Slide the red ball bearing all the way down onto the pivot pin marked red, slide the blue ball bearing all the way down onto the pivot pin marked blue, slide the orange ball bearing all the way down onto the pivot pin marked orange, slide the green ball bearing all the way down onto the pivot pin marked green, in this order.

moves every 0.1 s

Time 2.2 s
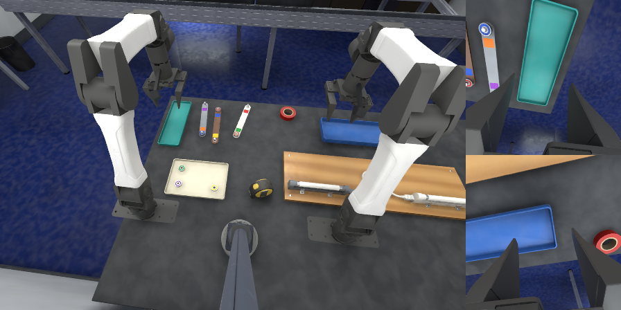C559 R589631364499600498401500511075 L441632380500600499401501511075

L500500500500500500461
L505501502502501500500
L514503506506503500500
L526506512510506499500
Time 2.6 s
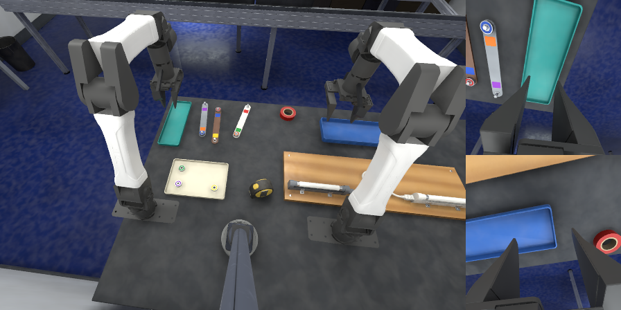C559 R588631364499600498401500511075 L444633382501600503401500513036

L539509518513508498500
L549512524515509498500
L555514526517510497500
L558514527517510496500
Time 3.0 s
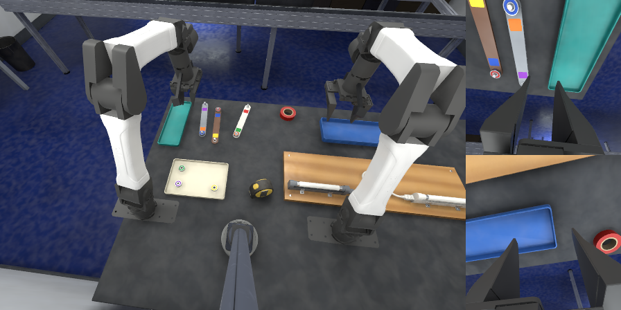C559 R588631364499600498401500511075 L461637390505598520403500524036

L558516526517510496500
L555516524515510496500
L550517521514509496500
L540517515510507497500
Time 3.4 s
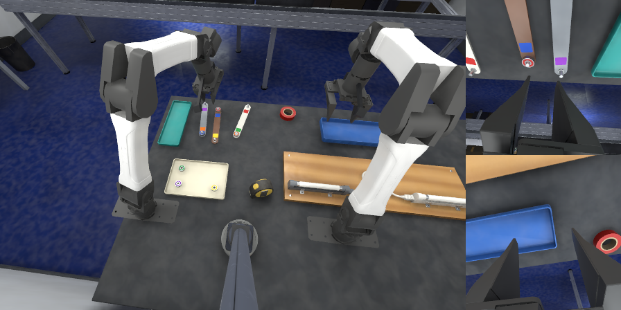C559 R588631364499600498401500511075 L479642398513592537406499535036

L527517509507505498500
L516515504
L509512500
hold
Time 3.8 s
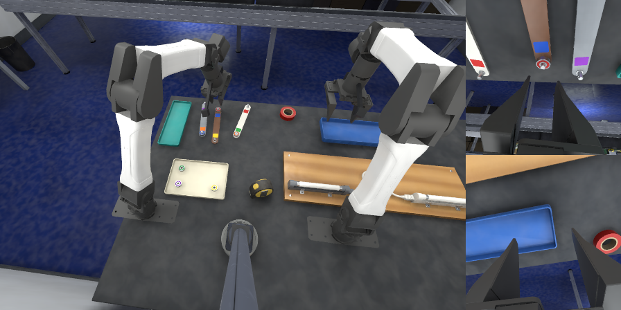C559 R588631364499600498401500511075 L484645400516590541407499538036

L501506499500500500500
hold
L501504498
hold
L501505499
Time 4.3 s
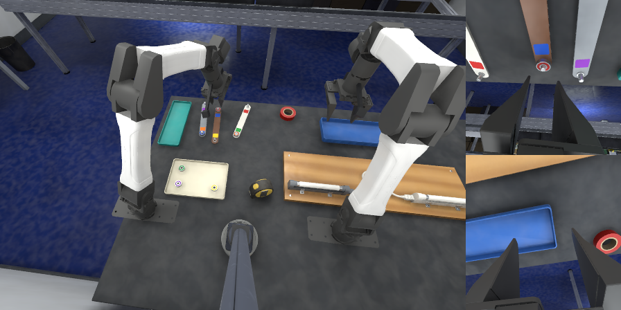C559 R588631364499600498401500511075 L484646400516590541407499538036

L501509500500500500500
L501513500
L501516500500500499500
L501517499
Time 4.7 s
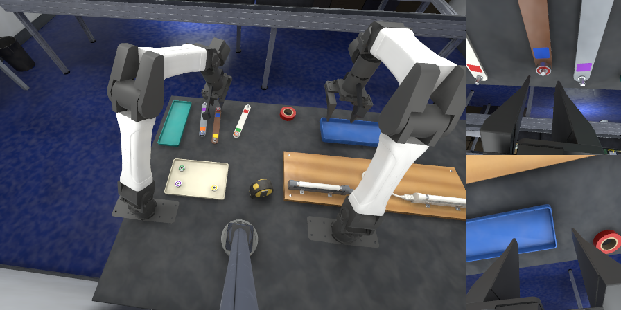C559 R588631364499600498401500511075 L485648400516590541407500538036

L502517498
L500514499500500500500
L500511500
hold
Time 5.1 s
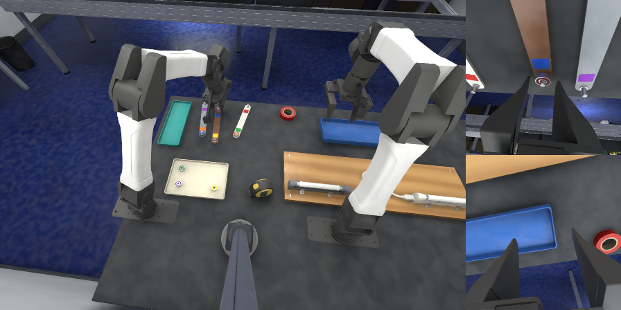C559 R588631364499600498401500511075 L485653400517589542407500538036

L502505499
hold
L500504499
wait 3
L501505498
hold
hold
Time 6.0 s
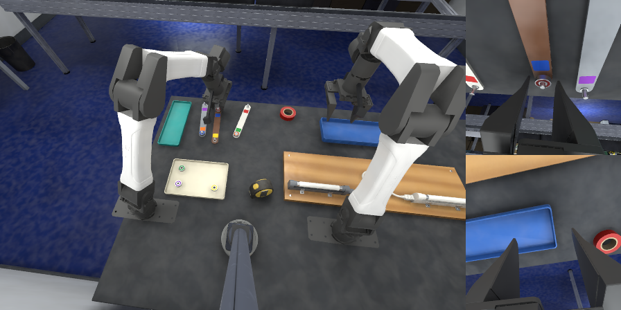C559 R588631364499600498401500511075 L485654400517589542407500538036

hold
L501502500
L501500500500500499464
hold
hold
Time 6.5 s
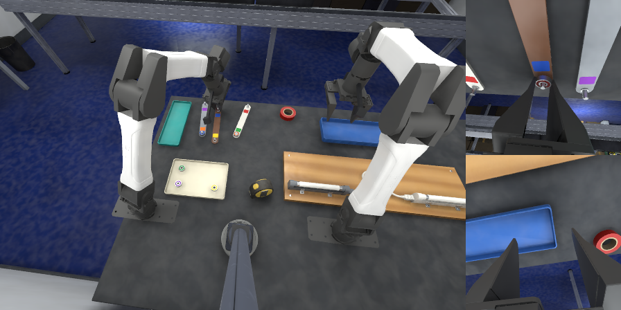C559 R588631364499600498401500511075 L485654400517589542407500538021

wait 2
L501498500501500500500
L500496500
L500492500
L501489500
L501487501501500500500
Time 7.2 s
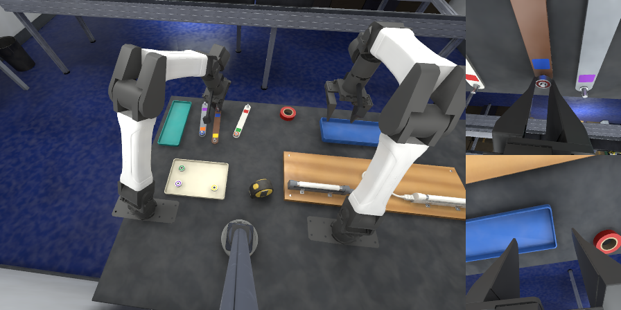C559 R588631364499600498401500511075 L485653400517589542407500538021

L502485501
L501485501
L501485501
hold
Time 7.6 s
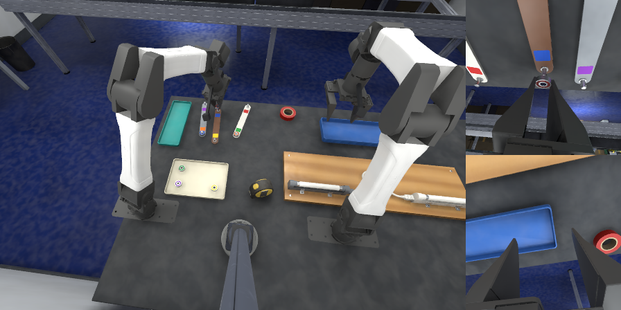C559 R588631364499600498401500511075 L485649400517589542407500538021

hold
hold
L512496502501503500500
L526496503500506500500
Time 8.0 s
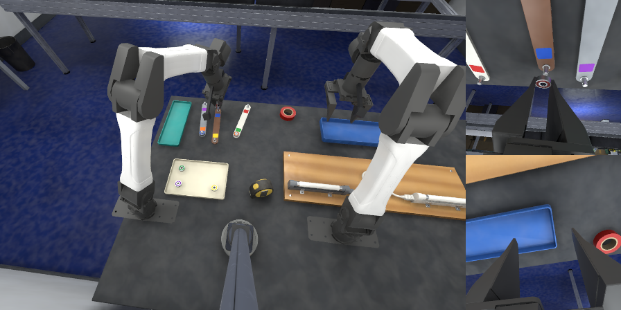C559 R588631364499600498401500511075 L487648400518589542408500539021

L544494507500508500500
L557493509499509500500
L562494510499510500500
L559496508499510500500
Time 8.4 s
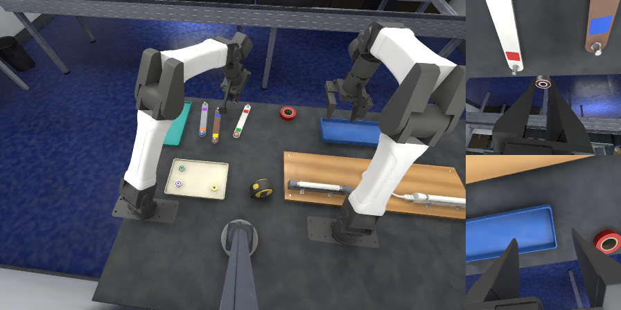C559 R589631364499600498401500511075 L505645404523589540413500549021

L546502504499508501500
L532507500499506501500
L519509497
L510508497
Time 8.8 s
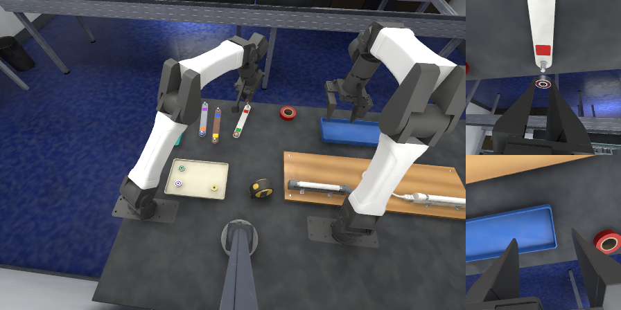C559 R589631364499600498401500511075 L516646405525589539416500554021

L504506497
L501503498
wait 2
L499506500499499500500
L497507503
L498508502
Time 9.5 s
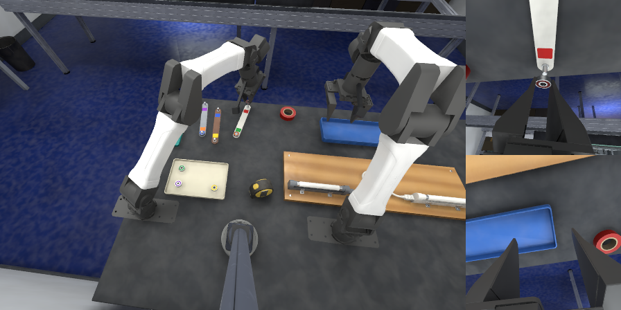C559 R588631364499600498401500511075 L516648405525589538416501554021

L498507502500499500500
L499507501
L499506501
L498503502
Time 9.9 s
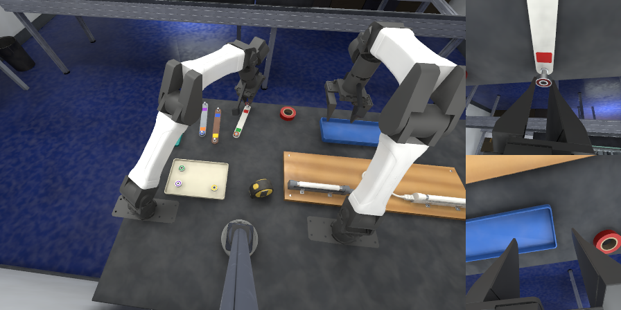C559 R588631364499600498401500511075 L516649405525589538416500554021

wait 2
L499502501
L499501501
L499497501
L499493502
L500493503
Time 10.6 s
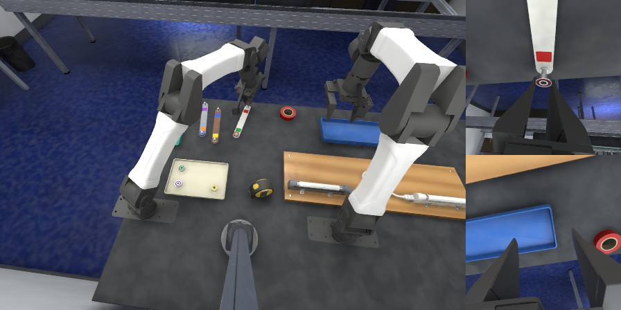C559 R588631364499600498401500511075 L516648405525589538416500554021

L501496505
hold
L500501503
hold
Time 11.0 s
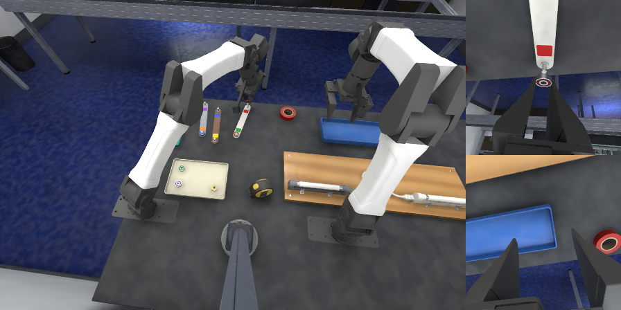C559 R588631364499600498401500511075 L516647406525589539416501554021

hold
hold
L502504499
L504507497499501501500
L502508498
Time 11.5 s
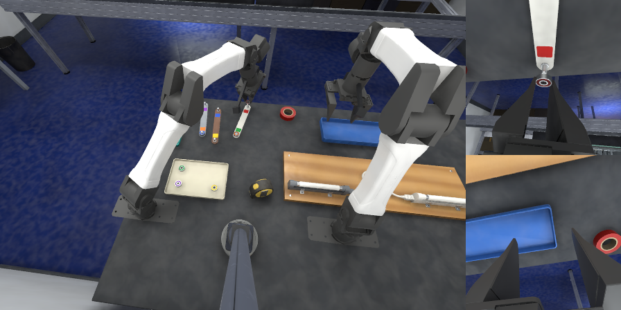C559 R588631364499600498401500511075 L517648406525589538416501554021

L502507499
hold
L501506498
hold
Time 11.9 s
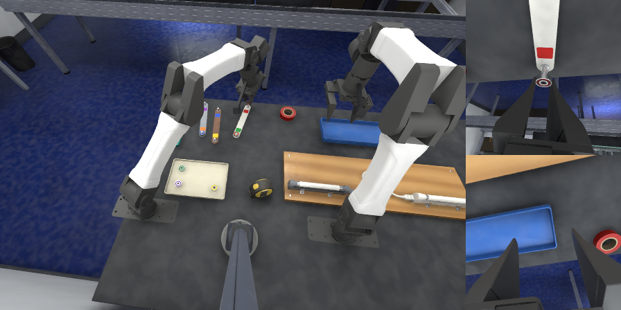C559 R588631364499600498401500511075 L517649406525589538416501554021

hold
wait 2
L502504500
L501506500
L502507500
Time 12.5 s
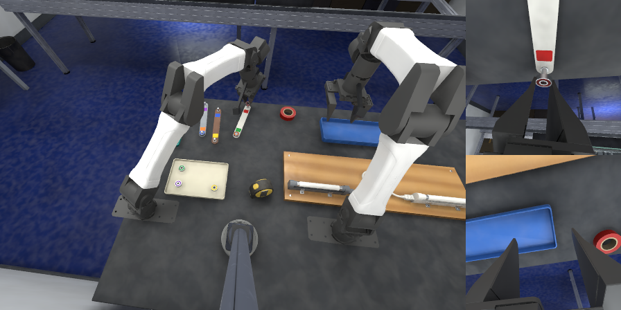C559 R588631364499600498401500511075 L517650406525589538416501554021

L503508499
L501506500500500500500
L501506500501500499500
L502510499
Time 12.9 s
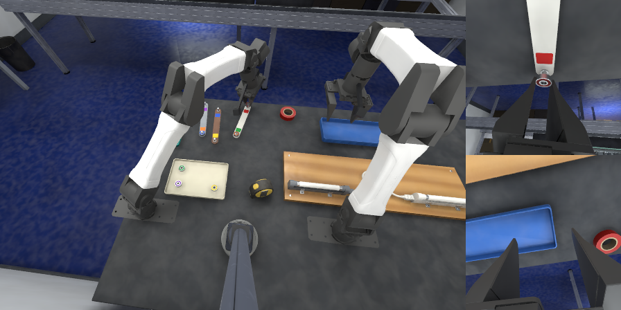C559 R588631364499600498401500511075 L517651406525589538416501554021

L501513499500500500500
L500508499
hold
hold
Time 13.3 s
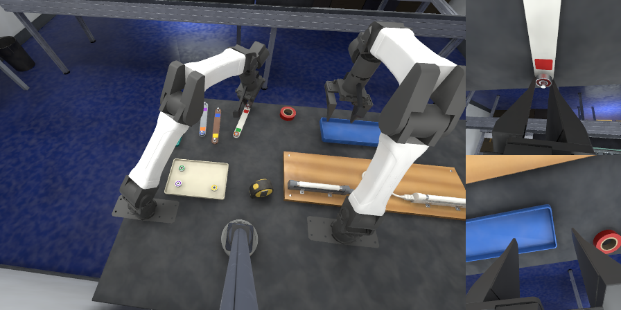C559 R588631364499600498401500511075 L517653406525589539416501554021

L501506499499500501515
L501506499
hold
L501503500500500500500
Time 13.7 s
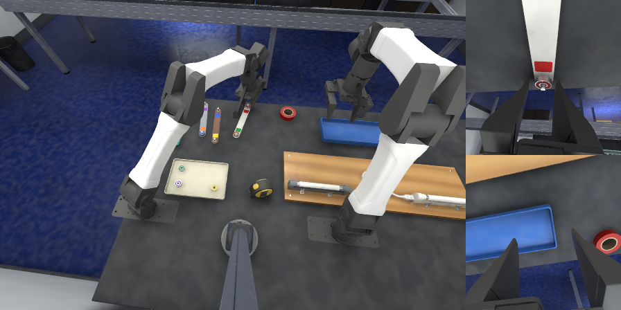C559 R588631364499600498401500511075 L517654406525589538416500554036

L501501500
L502494499
L501486498500500500500
L493478495
L482477489499500501500
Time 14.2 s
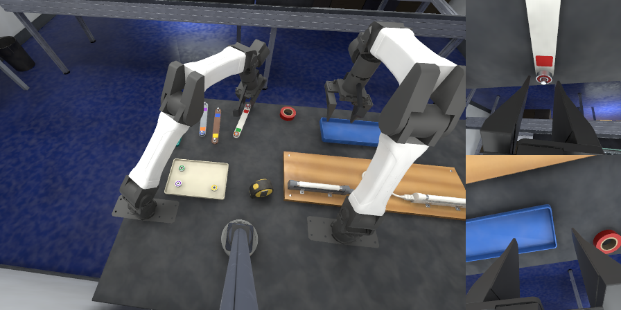C559 R588631364499600498401500511075 L516651405525589538416501554036

L470476478497500502500
L459479470496500502500
L452485465495499503500
L449493461495500503500
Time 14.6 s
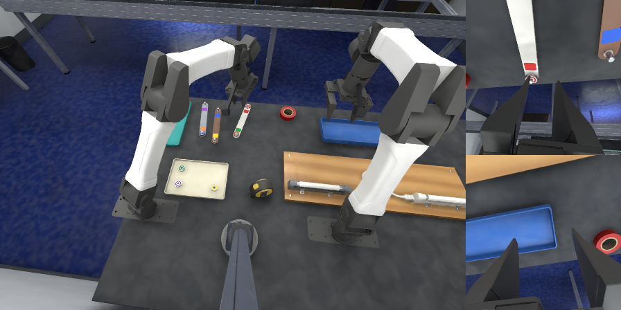C559 R588631364499600498401500511075 L507645398523591535416501554036

L449499460494500504500
L449502459493500504500
L449503459493500504500
L450502460494500504500
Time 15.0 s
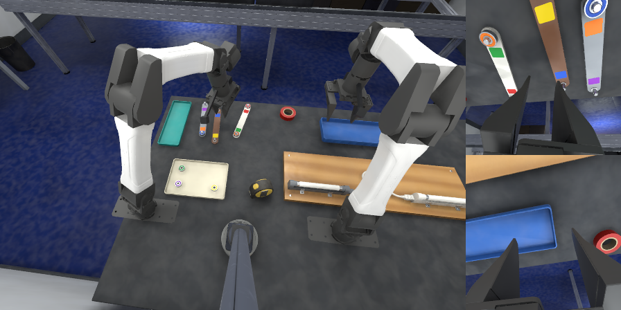C559 R588631364499600498401500511075 L487645382517595526415500553036

L454503463495500504500
L461505469496500503500
L472509478
L482512487498500500500
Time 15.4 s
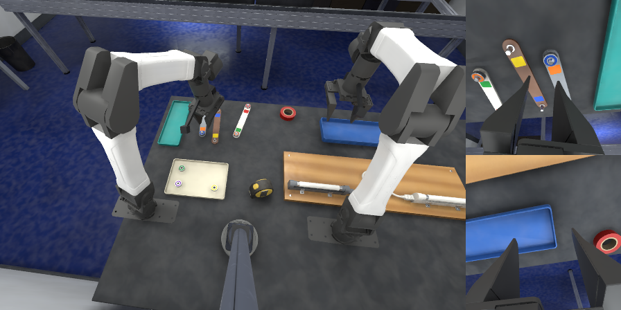C559 R588631364499600498401500511075 L473646371513597521415500553036

L490512494499501500500
L495510498499501500500
L498505500499500500500
hold
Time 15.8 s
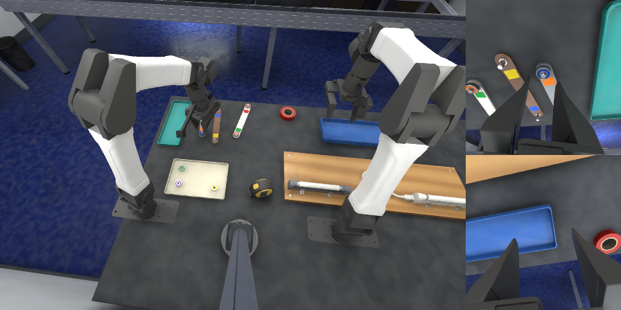C559 R588631364499600498401500511075 L470650370512597519416500554036

L500502500
hold
L500503500
L501506499499501500500
L502510499
L502513498
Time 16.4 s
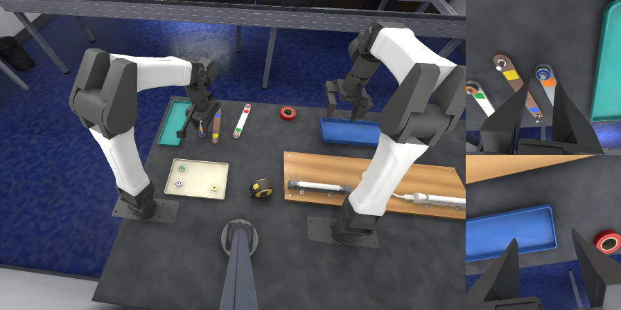C559 R588631364499600498401500511075 L471651370512597519416500554036

L502514498
L502511499
L501508499
hold
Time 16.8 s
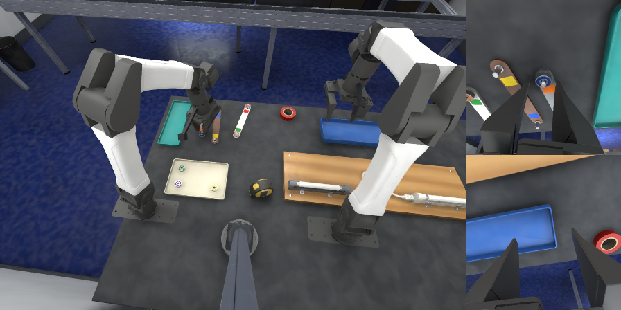C559 R588631364499600498401500511075 L471654370512597519416500554036

hold
hold
L501501499
L501500500500501500464
hold
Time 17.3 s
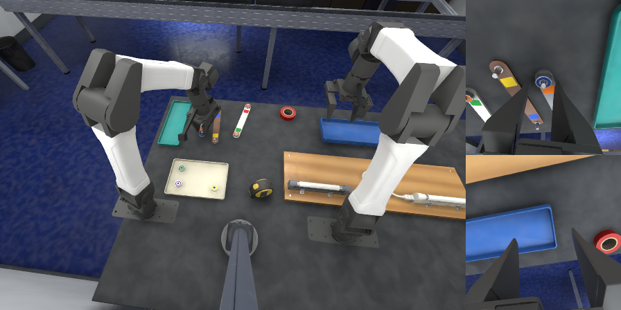C559 R588631364499600498401500511075 L471654370512597519416500554034

hold
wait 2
L500499501499500500500
L499497502499499500500
L500493501
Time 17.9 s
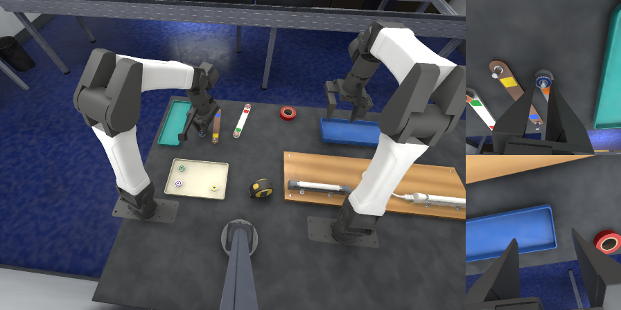C559 R588631364499600498401500511075 L471654370512598518416500554021

L501490501501500499500
L501488501
L500486502
L500485502
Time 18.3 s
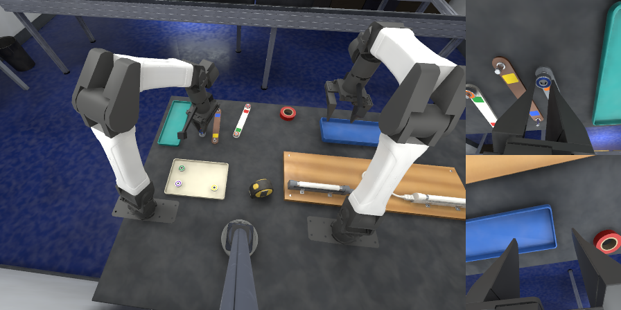C559 R588631364499600498401500511075 L471652370512598518416500554021

L501487501
L500491501
L500494501
hold
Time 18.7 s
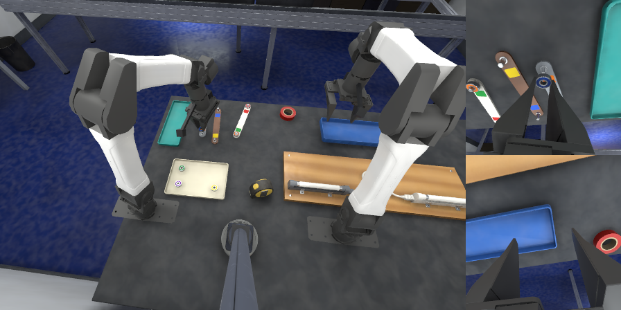C559 R588631364499600498401500511075 L471649370512597519416500554021

hold
L505497508500500500500
L510497516
L517496530500499501500
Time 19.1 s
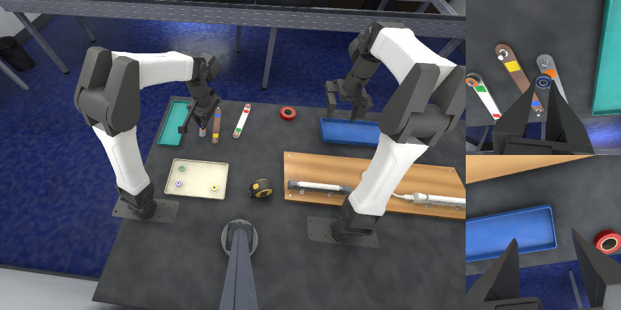C559 R588631364499600498401500511075 L472648372512597519416500554021

L522496539500499501500
L526494546500499501500
L527493548501499501500
L525494546
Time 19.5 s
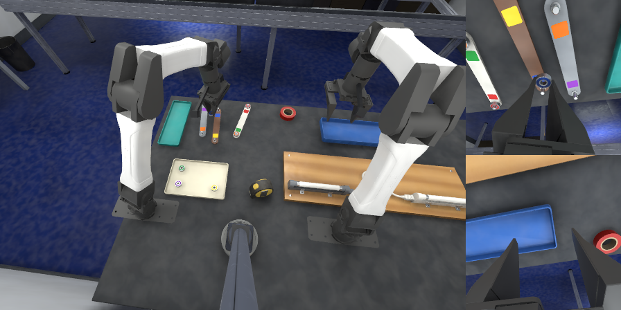C559 R589631364499600498401500511075 L480646387511597520415499553021

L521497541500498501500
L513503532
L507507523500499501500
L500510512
